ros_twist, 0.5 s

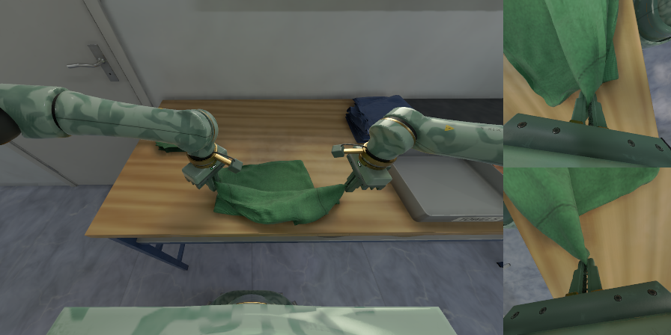R 424 -289 46, -1 1 -100, 100 0 -1, 4. L 428 111 48, 0 -1 -100, -81 59 0, 6. Base. Head 0 52. Camera 161 0 477, 61 0 -79, 0 -100 0

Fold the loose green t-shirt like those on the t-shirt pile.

right_twist: {linear: {x: 0.021, y: 0.001, z: -0.015}, angular: {x: 0.00, y: 0.00, z: 0.00}}
right_gripper: {position: 0.004}
left_twist: {linear: {x: 0.021, y: -0.001, z: -0.013}, angular: {x: 0.00, y: 0.00, z: 0.04}}
left_gripper: {position: 0.007}
cmd_vel: {linear: {x: 0.000, y: 0.000}, angular: {z: 0.000}}
head: {pan: 0.00, tilt: 0.00}
